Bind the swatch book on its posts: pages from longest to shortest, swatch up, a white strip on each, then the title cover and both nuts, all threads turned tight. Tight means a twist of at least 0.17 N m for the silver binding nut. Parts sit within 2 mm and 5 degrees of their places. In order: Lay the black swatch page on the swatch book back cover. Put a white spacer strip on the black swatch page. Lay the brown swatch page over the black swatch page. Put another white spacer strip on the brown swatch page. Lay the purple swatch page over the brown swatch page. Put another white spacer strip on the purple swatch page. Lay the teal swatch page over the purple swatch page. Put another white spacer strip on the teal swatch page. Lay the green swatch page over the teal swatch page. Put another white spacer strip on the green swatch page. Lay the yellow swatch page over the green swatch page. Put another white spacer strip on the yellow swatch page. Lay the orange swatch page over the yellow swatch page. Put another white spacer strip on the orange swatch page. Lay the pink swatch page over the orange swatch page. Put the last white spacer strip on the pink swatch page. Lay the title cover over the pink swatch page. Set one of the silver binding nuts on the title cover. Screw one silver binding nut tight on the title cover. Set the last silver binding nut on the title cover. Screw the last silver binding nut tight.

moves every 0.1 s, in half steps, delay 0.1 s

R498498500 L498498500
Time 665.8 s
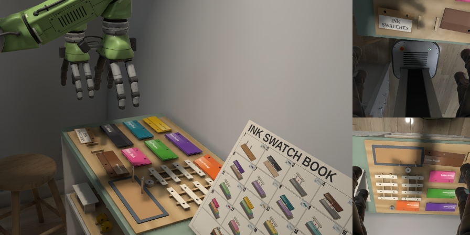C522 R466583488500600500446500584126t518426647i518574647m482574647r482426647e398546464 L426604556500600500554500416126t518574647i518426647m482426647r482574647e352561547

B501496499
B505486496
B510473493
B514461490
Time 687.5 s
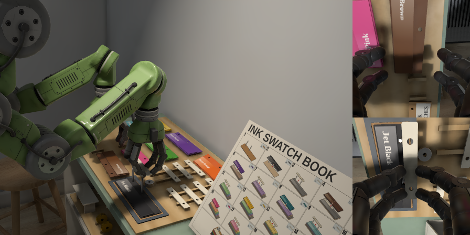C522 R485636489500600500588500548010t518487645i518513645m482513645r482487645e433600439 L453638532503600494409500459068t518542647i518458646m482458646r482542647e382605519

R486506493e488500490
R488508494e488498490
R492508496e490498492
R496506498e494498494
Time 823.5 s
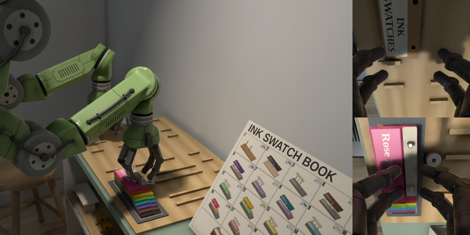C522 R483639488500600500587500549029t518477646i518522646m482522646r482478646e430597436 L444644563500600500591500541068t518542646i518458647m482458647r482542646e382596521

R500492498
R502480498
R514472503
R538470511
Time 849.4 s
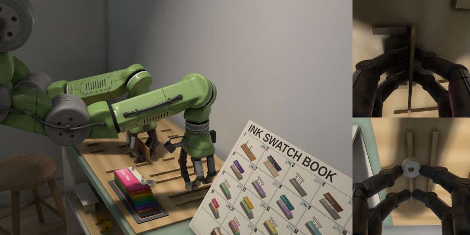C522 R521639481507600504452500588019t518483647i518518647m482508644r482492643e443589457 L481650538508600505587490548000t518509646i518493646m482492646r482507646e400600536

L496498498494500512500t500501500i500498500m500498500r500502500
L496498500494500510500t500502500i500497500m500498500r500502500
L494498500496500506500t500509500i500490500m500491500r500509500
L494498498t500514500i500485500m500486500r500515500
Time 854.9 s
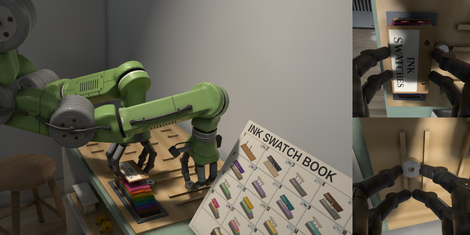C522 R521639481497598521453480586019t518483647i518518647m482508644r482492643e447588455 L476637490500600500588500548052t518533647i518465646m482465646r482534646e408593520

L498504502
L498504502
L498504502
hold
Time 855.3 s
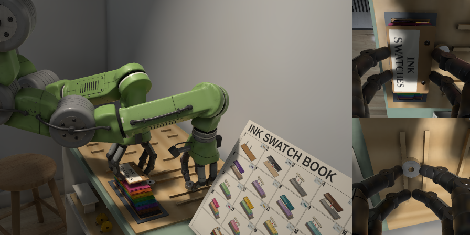C522 R521639481498598521453480586019t518483647i518518647m482508644r482492643e447588455 L476639490500600500588500547052t518533647i518465646m482465646r482534646e407594520

hold
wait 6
L496500500
hold
L496502500
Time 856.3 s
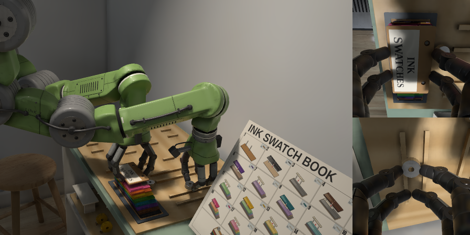C522 R521639481497598521453480586019t518483647i518518647m482508644r482492643e447588455 L476639490500600500588500547052t518533647i518465646m482465646r482534646e407594520

L498502500
L498506500
L498510500
L498510500
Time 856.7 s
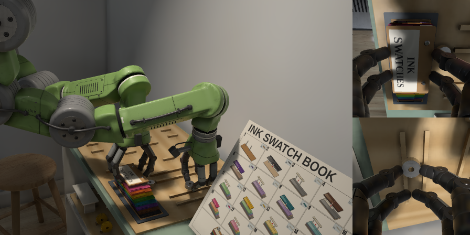C522 R521639481497598521453480586019t518483647i518518647m482508644r482492643e447588455 L476640490500600500588500547052t518533647i518465646m482465646r482534646e407595520

hold
L498502502
hold
hold
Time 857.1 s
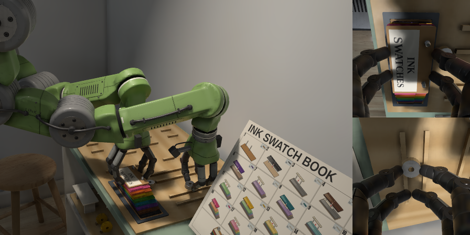C522 R521639481497598521453480586019t518483647i518518647m482508644r482492643e447588455 L476641490500600500588500547052t518533647i518465646m482465646r482534646e407595520

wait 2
Lt500493498i500511498m500511498r500490498
Lt500499500i500501500m500501500r500499500
Lt500501500i500499500m500499500r500501500
Lt500501500i500498500m500498500r500501500
Lt500502500i500498500m500498500r500502500
Lt500503500i500498500m500498500r500502500
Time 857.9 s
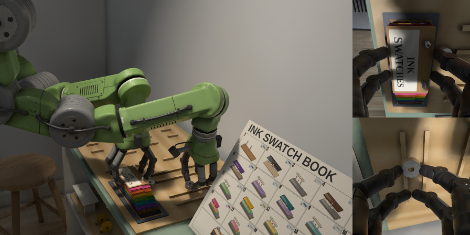C522 R521639481497598521453480586019t518483647i518518647m482508644r482492643e447588455 L476641490500600500588500547057t518535647i518462646m482463647r482536647e407595520

Lt500507500i500494500m500494500r500506500
Li500495500m500495500
Li500497500
Lm500499500
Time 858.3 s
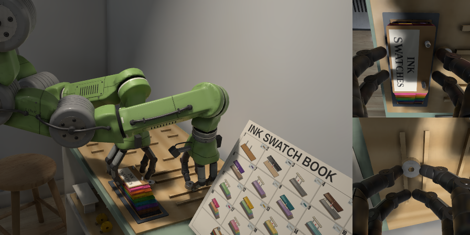C522 R521639481497598521453480586019t518483647i518518647m482508644r482492643e447588455 L476641490500600500588500547068t518542647i518458647m482458647r482541647e407595520

L496490500
L496478500
L494466510
L487460528
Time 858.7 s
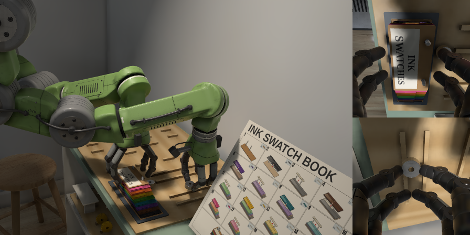C522 R521639481497598521453480586019t518483647i518518647m482508644r482492643e447588455 L476639490500600500588500547069t518542647i518458647m482458647r482542647e407594520

R494496504498500498500 L478464553
R486494507492500496500 L467480581
R477492515488488492500 L458492598
R469490521488468490500 L456496604
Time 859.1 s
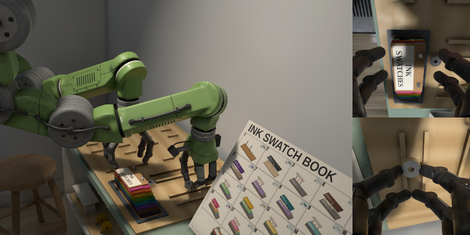C522 R519638482499598518452484586019t518483647i518518647m482508644r482492643e444589456 L471633502501600500588500547069t518542647i518458647m482458647r482542647e399593527

R461488522490442488500 L456496604
R453486524492416488500 L458494602
R449486522492400488500i500489497m500499500r500501500 L458494602
R447488520490394490500t500508497i500487496m500497499r500503499e466494501 L458494602502498502500
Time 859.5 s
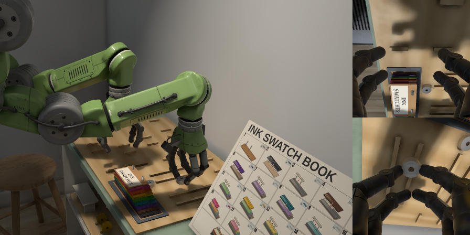C522 R511636487502599512417495555019t518483647i518518647m482508644r482492643e437587456 L463632524501600499588500547069t518542647i518458647m482458647r482542647e389593534

R443490514492394494500t500510496i500485494m500495498r500504498e470502499 L462494593
R444494510496394498500t500511495i500483493m500494497r500506497 L469494575
R444494508498392500500t500513495i500481492m500493496r500507496e474504495 L476496555
R444494508500392500500t500514495i500480492m500491496r500509496e476508495 L483498535
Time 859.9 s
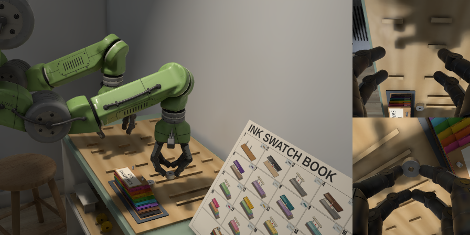C522 R500634489499600508402500482018t518483646i518517646m482506643r482494643e430587455 L456631541500600499588500548069t518542647i518458647m482458647r482542647e382592537

R444494508500394502500m500492496e476506493 L491500520
R444494506500394502500e476500493 L496498508
R444496508500392502500e474500493
R442496508500392502500e474500491
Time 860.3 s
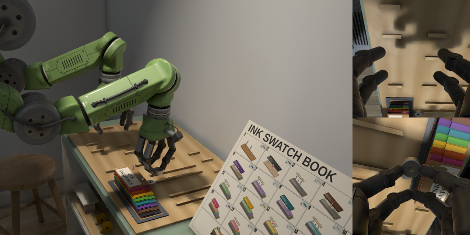C522 R488633491494600505442500419018t518484647i518517646m482506642r482494642e424588454 L455630545500600500588500548069t518542647i518458647m482458647r482542647e381591538

R442496508500392502500e474500489
R444498506500392500500e472498487
R450500506500394500500e474498487
R458502504500394502500
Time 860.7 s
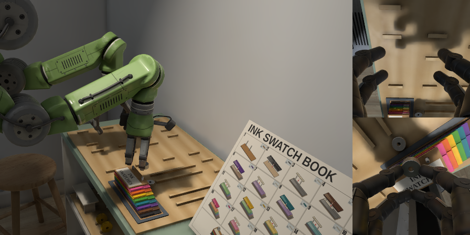C522 R477632492493600499515500401018t518484647i518517646m482506642r482494642e418588451 L454630545500600500588500548069t518542647i518458647m482458647r482542647e381591538

R468504505500404502500e484494489
R478508503500424502500e490504492
R488506502500452500500e494510496
hold
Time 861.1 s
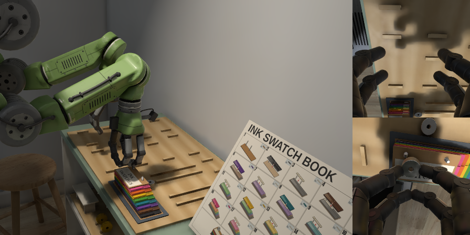C522 R471634493494600494570500428018t518484647i518517646m482506642r482494642e416588449 L454630545500600500588500548069t518542647i518458647m482458647r482542647e382592538

R498500500t500511495i500483493m500495498r500505498
R498500500500500502500t500507497i500489496m500501500r500499500
Rt500506498i500491497m500502501r500497501
Rr500498501
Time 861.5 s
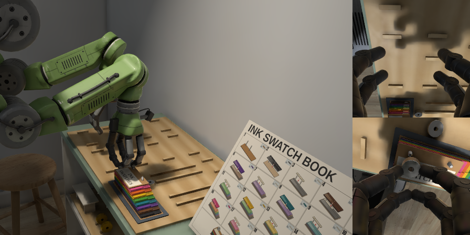C522 R471634493494600494573500432018t518483646i518517646m482507643r482493643e416588449 L454630545500600500588500548069t518542647i518458647m482458647r482542647e382592538

hold
hold
R502500502
R504500504
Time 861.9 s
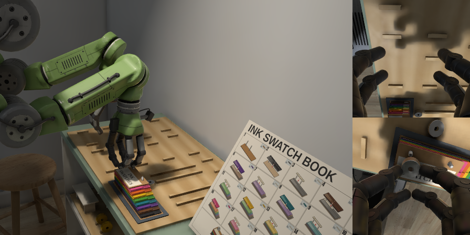C522 R471634493494600494573500432019t518483647i518518646m482508643r482492644e417588450 L454630545500600500588500548069t518542647i518458647m482458647r482542647e382592538

R504500506
R504500506500500498500
R504500506
R504502506
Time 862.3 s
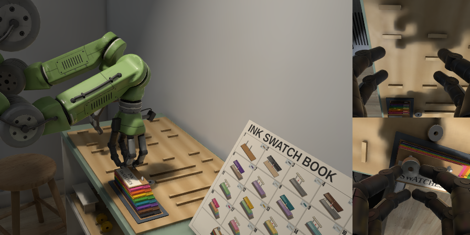C522 R472634495495600494573500432019t518483647i518518646m482508643r482492644e418588451 L455630545500600500588500548069t518542647i518458647m482458647r482542647e382592538

R502504504
R500504502
R500504500
R500504500
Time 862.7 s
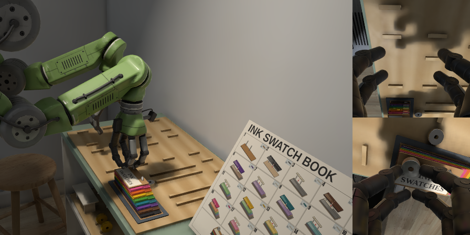C522 R473635496495600494573500432019t518483647i518518646m482508643r482492644e418589451 L455630545500600500588500548069t518542647i518458647m482458647r482542647e382592538

R500504500
R498504500
R498504498
R498506498
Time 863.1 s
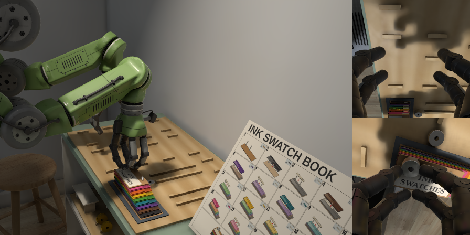C522 R473637496495600494573500432019t518483647i518518646m482508643r482492644e418590451 L455630545500600500588500548069t518542647i518458647m482458647r482542647e382592538

R498506500e500506500 Le494482500
R498504500
R498502500
R498504498
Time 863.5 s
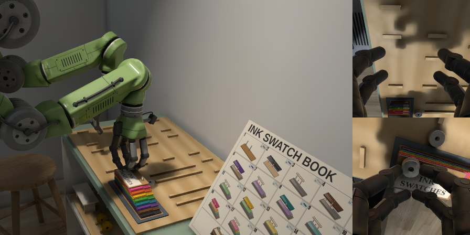C522 R473638496495600494573500432019t518483647i518518646m482508643r482492644e418590451 L454631545500600500588500548069t518542647i518458647m482458647r482542647e381589538

R498504498t500508497i500490497m500499500r500501500
R498498500t500510496i500487495m500497498r500504498
R498498500i500486495m500496498r500505498
hold
hold
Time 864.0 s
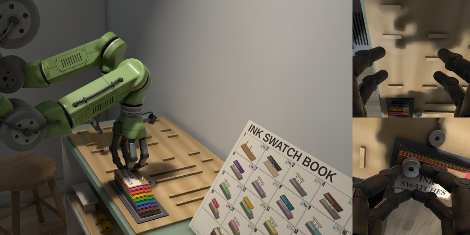C522 R473638496495600494573500432018t518483646i518518646m482507643r482493643e418590451 L455630545500600500588500548069t518542647i518458647m482458647r482542647e381589538

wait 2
Rt500508497i500489496m500499500r500500499
Rt500506498i500491497m500502501r500498501
hold
R498500500500510500500
R496500502502536500500e500498500
R494500506502566500500e500496500
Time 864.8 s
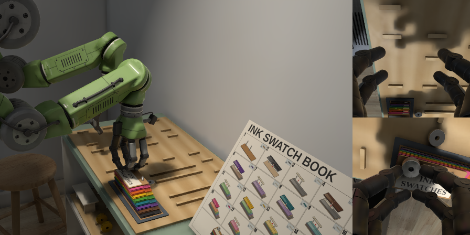C522 R473638496494600495565500424019t518483647i518518646m482508643r482491644e418590451 L454630545500600500588500548069t518542647i518458647m482458647r482542647e381589538

R492500512500592500500t500508497i500489496m500498499r500502499
R493500516500610500500t500510496i500487496m500496498r500504498e504514502
R497500516500616500500t500511496i500486495m500494498r500506497e504514502
R501500516500618500500t500513495i500484494m500493497r500507497e504516502 Le500500500
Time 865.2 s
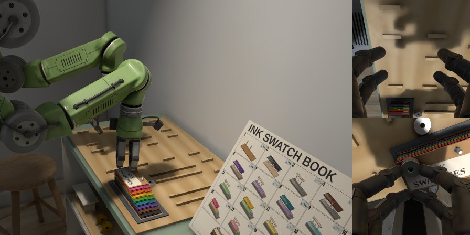C522 R472638499492600500498500400018t518483646i518517646m482506643r482493643e418592451 L454631545500600500588500548069t518542647i518458647m482458647r482542647e381589538

R503500516500618500500t501514494i500482493m500492496r500508496
R507500514500618500500t501515494m500492496r500509496
R512500510500616502500
R514500507500618500500e504514504
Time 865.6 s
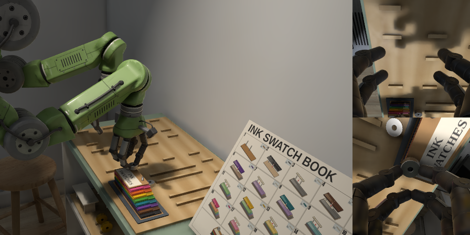C522 R473638503495600506425500434017t518483646i518516646m482506642r482494642e420598452 L454630545500600500588500548069t518542647i518458647m482458647r482542647e381589538

R516500505500618500500
R516500501500618500500
R518500495500618500500
R518500493500618500500
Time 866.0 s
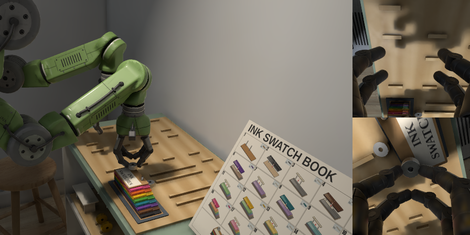C522 R477637504501600509401500512018t518483646i518517646m482506642r482494643e421602453 L454630545500600500588500548069t518542647i518458647m482458647r482542647e381589538

R516502489498618500500e504510502
R513502486498618502500i499481492e502502502
R509502482500616502500e500500500
R507502480500616500500e498500498
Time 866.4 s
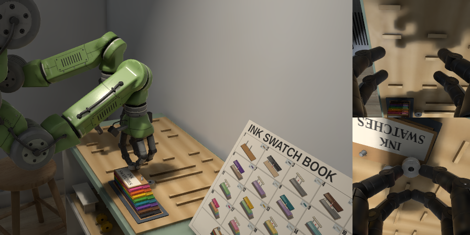C522 R481637502506600505443499582017t518484646i518517646m482506642r482494643e421603454 L455631545500600500588500548069t518542647i518458647m482458647r482542647e381589538

R503502480500618500500e496496498
R499502480500618500500e496492498
R495502480500618500500
R491500482498618500500
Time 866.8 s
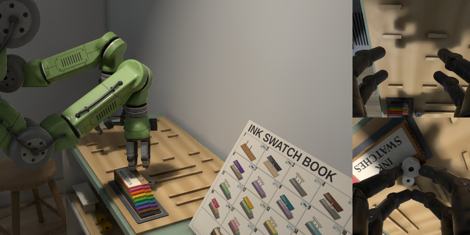C522 R481638498508600499523499597017t518484646i518517646m482506642r482494643e421603453 L455630545500600500588500548069t518542647i518458647m482458647r482542647e381588537

R487500485498618502500
R484500487500616502500
R480500489500616500500
R478500491500618500500
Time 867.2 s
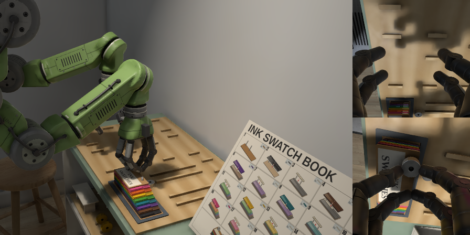C522 R479638495504600493588500548017t518484646i518517646m482506642r482494643e421602453 L455630545500600500588500548069t518542647i518458647m482458647r482542647e381589537

R478500497500618500500
R482500499500600500500
R490500502500556500500
hold
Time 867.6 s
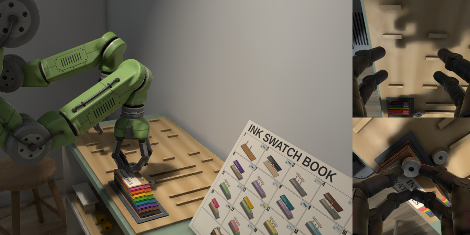C522 R475638494499600492599500484017t519484646i518517646m482506642r482494643e420599452 L454630545500600500588500548069t518542647i518458647m482458647r482542647e381589537

R500498500500502500500
hold
R498500500
hold
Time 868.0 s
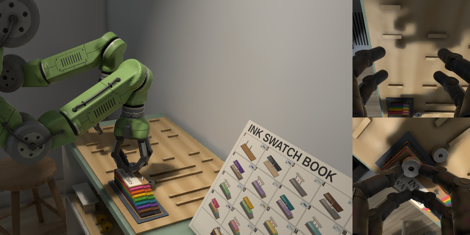C522 R476638494499600492598500483017t519484646i518517646m482506642r482494643e420599453 L454630545500600500588500548069t518542647i518458647m482458647r482542647e381589538

R498500500500500500500t500511496i499484494m500494497r500506497
Rt500504499i500494498m500498499r500502499
Rt500499500i500501500m500501500r500499500
Rt500499500m500501500r500499500
Rt500499500i500502500m500502500r500498500e500488500
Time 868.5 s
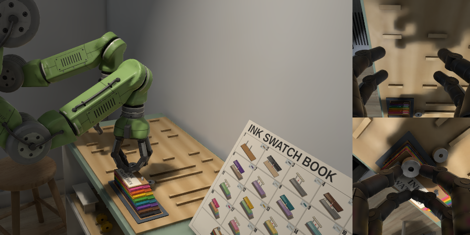C522 R475638494498600493598500483020t518482647i518518646m482507643r482493643e420599453 L454630545500600500588500548069t518542647i518458647m482458647r482542647e381589538

Rt500498500i500502500m500502500r500498500
Rt500496499i500504500m500504500r500496500
Ri500503500m500503500r500497500
Rt500499500i500501500m500507502r500493502
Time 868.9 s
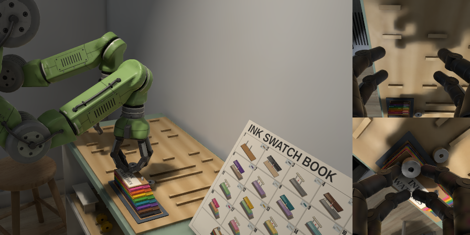C522 R475638494498600492598500483026t518479646i518521647m482510643r482490643e420598452 L455630545500600500588500548069t518542647i518458647m482458647r482542647e381589538

Rm500509503r500492503
R500498500500498500500m500509503r500492503
R502498500500476500500r500494502
R506496502500446500500m500504501r500496501
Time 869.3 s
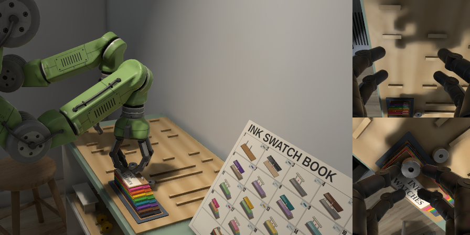C522 R476638494498600492599500484027t518479646i518522646m482519645r482482646e420598453 L455630545500600500588500548069t518542647i518458647m482458647r482542647e381589538

R510496502500416500500
R514496503500398498500m500502501
R512498504502388500500r500499500
R512496508502384500500
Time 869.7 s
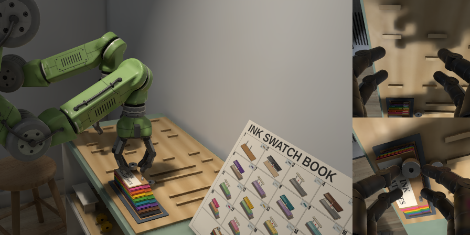C522 R478637495503600493589500545027t518479647i518522646m482522646r482479646e419597452 L454630545500600500588500548069t518542647i518458647m482458647r482542647e381589538

R510498512500386500500
R507500514500386498500
R503498514500384498500
R499498516502384500500
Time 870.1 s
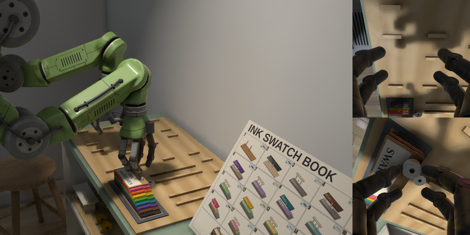C522 R481637498507600498527500596027t518479647i518522646m482522647r482479646e419595452 L455630545500600500588500548069t518542647i518458647m482458647r482542647e381589538

R495498516500386500500
R493498514500386500500
R491498514500384498500
R488500512502384500500
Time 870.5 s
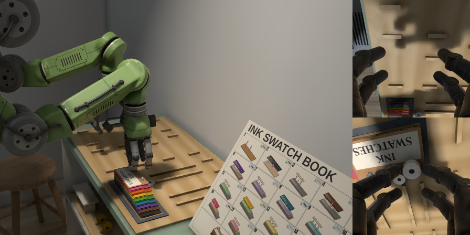C522 R480637501506600504447500585027t518479647i518522647m482522647r482478646e418593451 L455630545500600500588500548069t518542647i518458647m482458647r482542647e381589538

R486500509502386500500
R484498505500386500500
R482498503500386500500
R480498499500384500500e500494500
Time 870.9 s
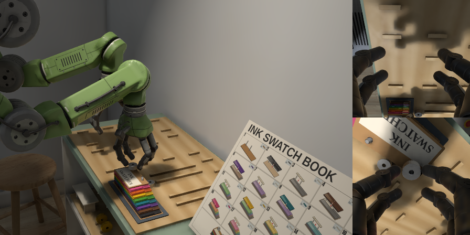C522 R477637503501600508402500519027t518479647i518522647m482522647r482478646e418589451 L455630545500600500588500548069t518542647i518458647m482458647r482542647e381589538

R482500497502384500500e500502500
R484498493502384500500e500502500
R486498489500384500500e500496500
R486500487500384498500e500498500
